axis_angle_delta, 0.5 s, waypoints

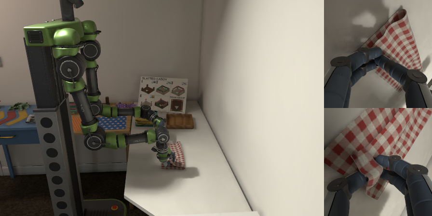R 546 -108 33, 39 54 -74, 43 61 67, 0, tips 0 -4 141, 12 5 144, -12 4 144. L 529 139 41, 40 -40 -83, 59 -58 56, 0, tips 0 3 143, 12 -3 145, -12 -7 146. Base. Camera 427 -1431 914, 5 92 -38, 100 -5 0

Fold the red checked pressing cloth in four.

right position: 3.7 0.1 2.1; rotation: -0.53 0.55 0.65 1.9; thumb: 0.0 1.9 -1.1; index: 0.0 -1.7 -0.8; middle: 0.0 -1.6 -0.8
left position: 4.8 0.0 3.9; rotation: 0.51 0.52 0.68 4.6; thumb: 0.0 -0.8 -0.4; index: 0.0 0.5 -0.2; middle: 0.0 0.9 -0.3
base: 0.0 0.0 0.0
